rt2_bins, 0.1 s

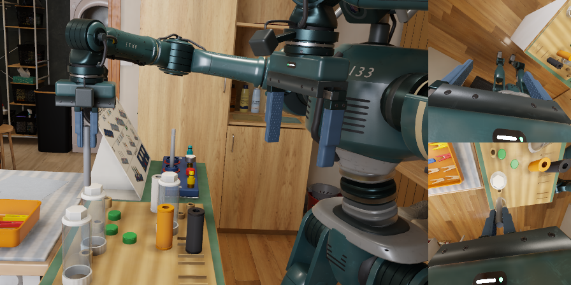R 573 -200 282, 0 0 -100, -96 28 0, 14. L 362 207 374, 0 0 -100, 0 -100 0, 110. Base. Camera 713 658 515, -43 -87 -25, -90 43 7

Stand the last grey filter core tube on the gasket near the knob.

0 117 115 131 128 128 128 237 128 128 128 128 128 128 0 128 128 128
